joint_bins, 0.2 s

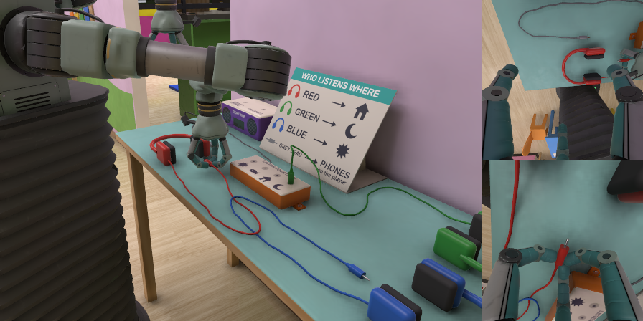R joints 78 62 -97 125 103 -95 127, 375 -297 760, 0 -1 -100, 84 -55 0, 8, tips 0 -17 132, 7 6 131, -8 6 131. L joints 104 2 -87 78 -117 119 -53, 489 -63 996, 0 0 -100, 0 -100 0, 142, tips 0 82 147, 71 -41 147, -71 -41 147. Torso joints 281. Camera -374 -880 1196, 77 50 -40, 55 -84 0

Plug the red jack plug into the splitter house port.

149 124 121 133 148 98 132 0 128 128 128 128 128 128 127 127 128 128 128 128 128 128 128 128 255 128 128 128 128 128 128 128 128 128 128
